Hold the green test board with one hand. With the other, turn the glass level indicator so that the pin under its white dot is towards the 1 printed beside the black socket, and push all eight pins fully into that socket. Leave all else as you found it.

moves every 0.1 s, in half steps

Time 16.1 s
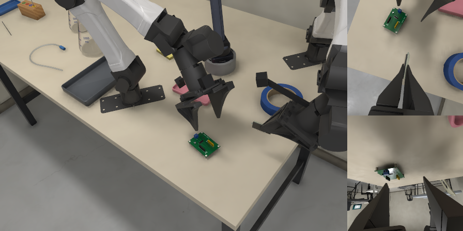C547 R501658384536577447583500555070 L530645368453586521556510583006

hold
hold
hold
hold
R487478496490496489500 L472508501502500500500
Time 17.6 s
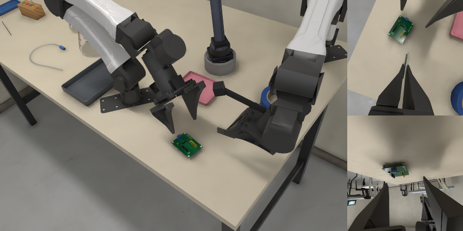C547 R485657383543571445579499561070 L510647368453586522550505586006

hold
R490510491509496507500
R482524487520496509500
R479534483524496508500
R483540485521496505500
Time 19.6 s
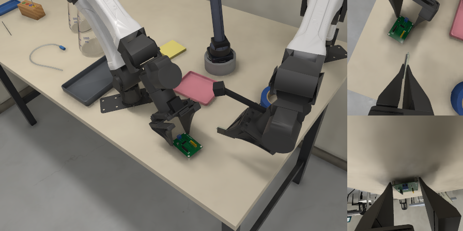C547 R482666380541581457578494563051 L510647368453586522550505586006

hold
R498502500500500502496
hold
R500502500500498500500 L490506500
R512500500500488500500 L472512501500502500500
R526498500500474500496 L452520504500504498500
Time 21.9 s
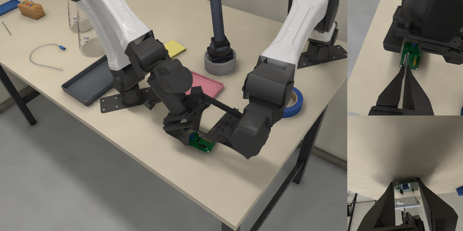C547 R490666380551581471555495584056 L498651370454586522553507584006

hold
R507500503502496498500
R505500503499498494500
R503500506496500487500
R501500508491502481500
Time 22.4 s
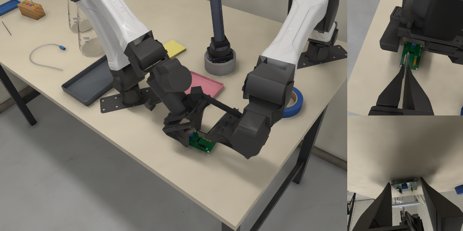C547 R490666380555578469554495584060 L498651370454586522553507584006

R499500506490502477500
R498502502491502481500
hold
R500502502
hold
hold
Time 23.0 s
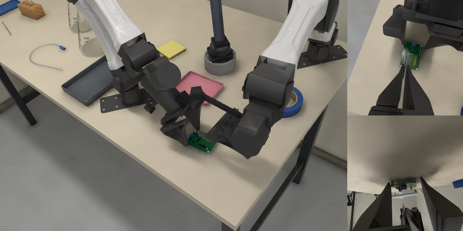C547 R490666381561571465554494584060 L498651370454586522553507584006

R500502500500502498496 L489522510499502496500
R500500500 L481540517499504496500
R500500498500502500496 L479544520499504496500
L480540515499504496500
R500500500500502500496 L489530510
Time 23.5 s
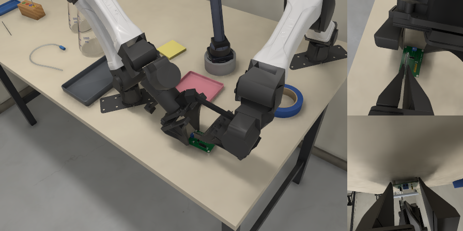C547 R490666381561571465555494584053 L495655372455587522556508583006

hold
R500500498500500500496
hold
R500500500
hold
L503524504503498493500
L507526503503498491500
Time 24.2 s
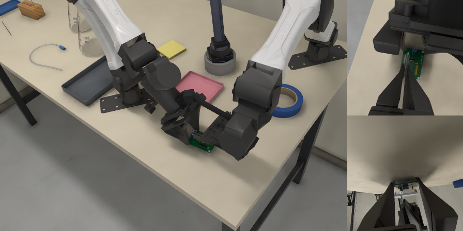C547 R490666381561571465555494584049 L494656372456587522556508583006

L507524503503500491500
hold
hold
hold
L497506496498500498500
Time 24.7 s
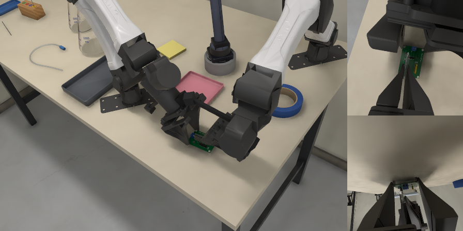C547 R490666381561571465555494584049 L495658373458588522556506583006

L497498492494500501500
L495498493
L495498497
hold
hold
L498494502
L501492504500500500500
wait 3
L501490506
L501490506500500500500
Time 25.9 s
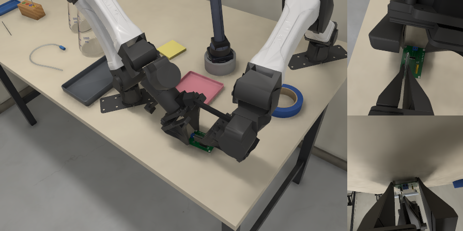C547 R490666381561571465555494584049 L495658372457588521556507583006

hold
L501490504500500500500
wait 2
L498496502
L500506502502500498500
L506526499503498493500
L514546498504498487500
L517564505505500481500
L522580511509502478500
L525578504507500479500
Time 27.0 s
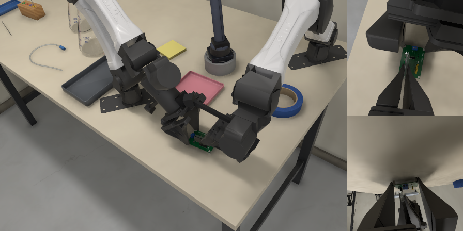C547 R490666381561571465555494584049 L495659372459588522556505583006

L523574504
L523574504507498479500
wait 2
L529590505509500480500
L536606508513500480500
L538624512512500476500
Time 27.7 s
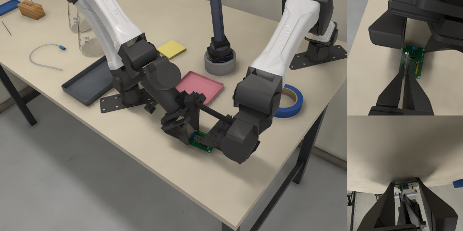C547 R490666381561571465555494584049 L496660372457587524555504583006

L543640513511500466500
L549656512510500460500
L557666511511500456500
L555668513
hold
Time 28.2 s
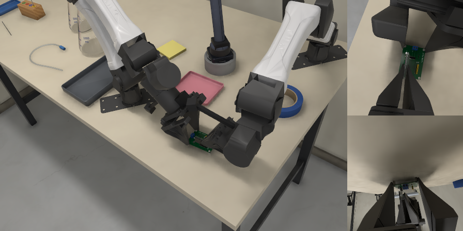C547 R490666381561571465555494584049 L495661372455585527555503583006

hold
L565688515507502446500
L572708518508502440500
L574712518508502440500
L574712518
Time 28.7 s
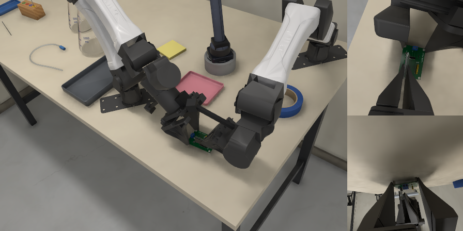C547 R490666381561571465555494584049 L495661372456585528555501583006

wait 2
L583736521507502434500
L589756522508502428500
L591758521508502428500
hold
L590750519505504430500
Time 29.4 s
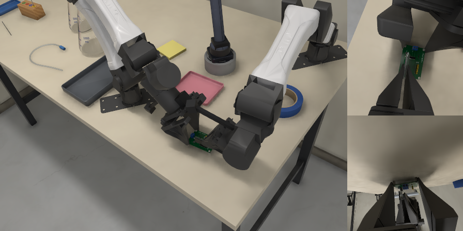C547 R490666381561571465555494584049 L496663372457585530555498583006

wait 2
L588746520
hold
L586740518501504433500
L576710516498504441500
L565678515498504450500
L555650515497504458500
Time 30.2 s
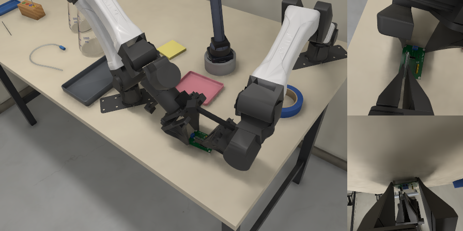C547 R490665381561571465555494583049 L496662372456585529555500583006

L543616513494504466500
L531582513494502475500
L518544509493502483500
L503506506495502493500
L492476503492502501500
L490470504492502501500
L492474503
L497490505493502497500
R500500500500500500500 L503502504495502493500
L503504506494502491500
L503504506
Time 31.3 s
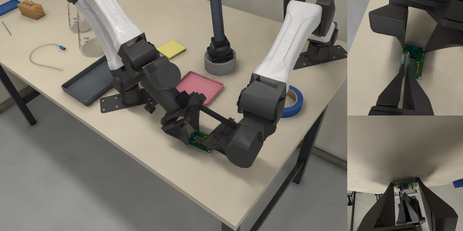C547 R490665381561571465555494583049 L495660372453584526555505583006

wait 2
L511530506498502486500
L519556507498502478500
L526578508501500471500
L536604510502500465500
L549642512505500455500
L561684514509500444500
L574724516511500431500
L582756517511500423500
L584762516510500423500
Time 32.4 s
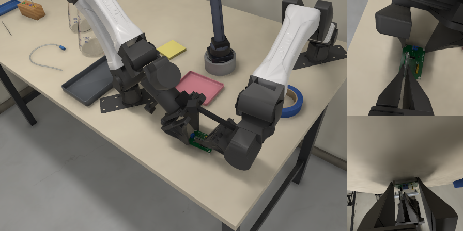C547 R490665381561571465555494583049 L495662372456585529555500583006

L584756516506502428500
L574724516500502439500
L561686514496502450500
L548648510493502459500
L538610508492502467500
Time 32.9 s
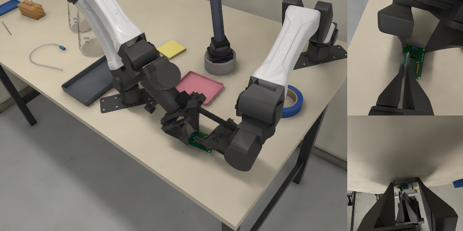C547 R490665381561571465555494583049 L495661372455584529555501584006

L528576508492502475500
L517546507491502483500
L515542506493502483500
L515542506495502483500
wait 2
L507516505494502489514
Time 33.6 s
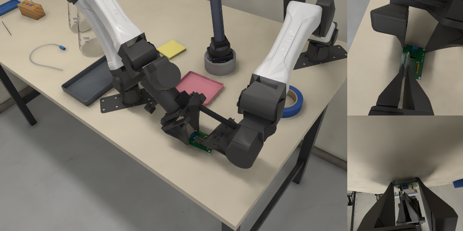C547 R490665381561571465555494583049 L495660372453584526555505584006

L498492502491502497500
L498488500
L498488500
hold
hold
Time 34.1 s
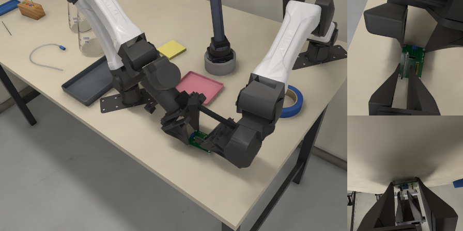C547 R490665381561571465555494583049 L495661372453585526555505583020

hold
L498484498494502501500
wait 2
L486472502492500501500
L479462506
L481462505492500501500
hold
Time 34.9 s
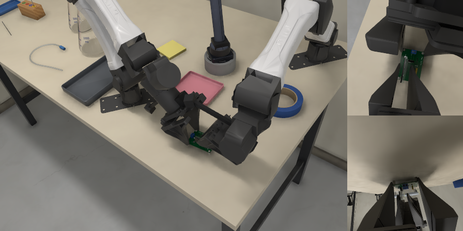C547 R490665381561571465555494583049 L493658373454585525555506583020

hold
hold
L496498501498500500500
L498514502500500498494
L498516502
hold
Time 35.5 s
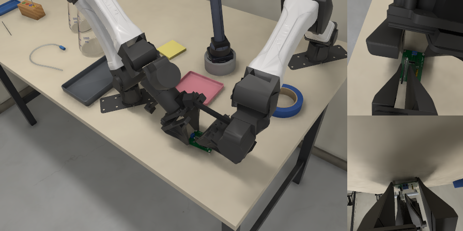C547 R490665381561571465555494583049 L493659373453585524556507583014

L501514506502500498495
L501512506
L501510504501500496497
hold
hold
hold
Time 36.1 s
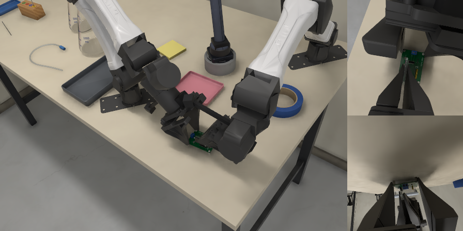C547 R490665381561571465555494583049 L493659374454585524556507583006

L498508502502500498497
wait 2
L513546506504500485500
L528584512506500475500
L545624517510500464500
L563662524514502453500
L579698537516502440500
L597728547521504432500
L603734546521504430500
hold
L603732546
hold
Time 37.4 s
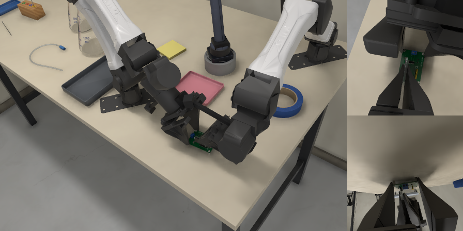C547 R490665381561571465555494583049 L494662374455586526556504583006

hold
L615746548517504422500
L631766553518506414500
L641776558517508410500
L650788562519508406500
L651790564518508404500
hold
L502500498500500500500
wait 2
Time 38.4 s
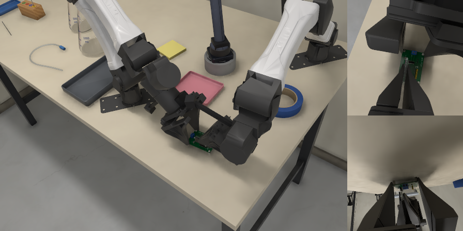C547 R490665381561571465555494583049 L493659374452584526555506583006

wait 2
L519572507502500473500
L532614511503500459500
L545648515503500447500
L558676521504502439500
L569694525505502432500
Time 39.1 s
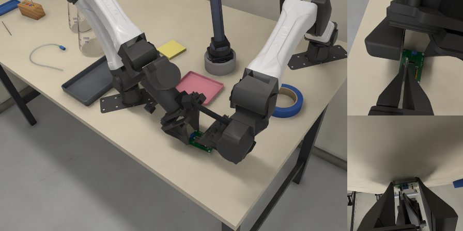C547 R490665381561571465555494583049 L493661374457587525556504583006

L576708530504502428500
L578710530507502430500
hold
hold
L578712532505502430500
